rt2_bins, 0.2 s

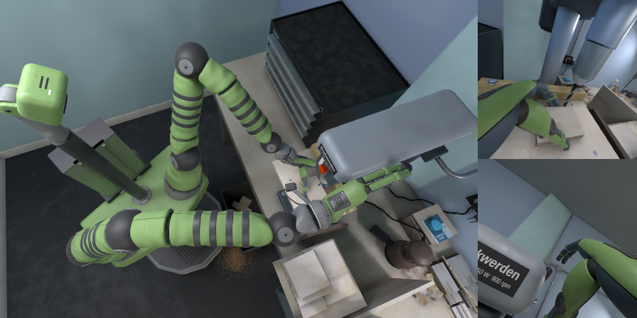R 616 437 1563, 41 81 -42, 19 38 91, 118, tips 15 -28 141, 23 110 144, 6 110 144. L 513 468 1206, 67 -35 -65, -45 -89 2, 69, tips 12 -12 149, 23 -98 144, 8 -94 144. Camera 503 84 2145, -27 28 -92, 73 68 -1

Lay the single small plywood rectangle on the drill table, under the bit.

0 128 128 128 128 128 128 0 128 128 128 128 128 128 128 128 128 128 128 128 128 128 128 138 129 128 128 128 128 128 127 128 128
